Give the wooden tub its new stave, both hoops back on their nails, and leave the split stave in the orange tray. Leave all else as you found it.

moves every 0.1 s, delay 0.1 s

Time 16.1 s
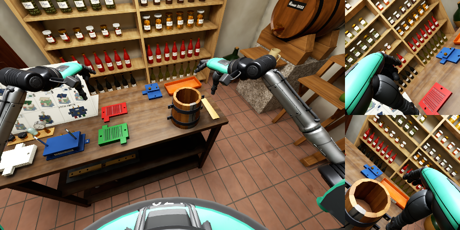C551 R534589367480593531449463578096t515488623i521606624m504606625r487607622l472604602e599583267 L417589361504593537490537408077t515512623i517395624m505445604r488441611l476429608e396587245 E497550

Lr501502479l501506468
Ll501499491
Lr500500498l501500496
hold
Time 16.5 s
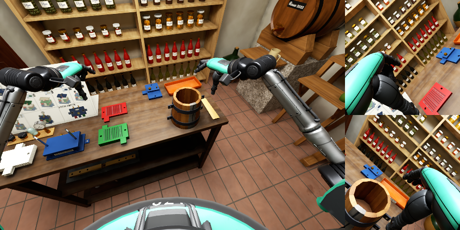C551 R534589367480593531449463578096t515488623i521606624m504606625r487607622l472604602e599583267 L417589361504593537490537408072t515512623i515395624m506456575r490460567l478461562e396587245 E497550

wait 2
Rm500499500
Ri498500500m500488501r500494501l500499501
Ri496500500m500457488r500467498l502482507
Ri495500500m501442464r502438474l505451500
Rm502455454r502444453l507437474
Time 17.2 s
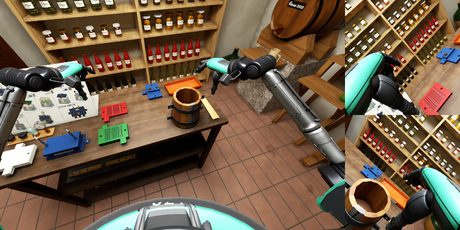C551 R534589367480593531449463578095t515488623i519606624m504590625r487597623l472600604e599583267 L417589361504593537490537408072t515512623i515395624m506456575r490460566l479461560e396587245 E497550

Ri498500500m502479465r503468451l505455454
Rr502492471l503483458
Rm501498493r500499490
Rm500500495l501500496
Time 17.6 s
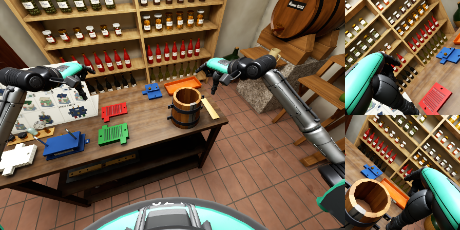C551 R534589367480593531449463578072t515488623i516605624m506544579r490540572l478538567e599583267 L417589361504593537490537408072t515512623i515395624m506456575r490460566l479461560e396587245 E497550

Rr500501496l501500498
Rr500500498
Rr500500498
Rr500500499
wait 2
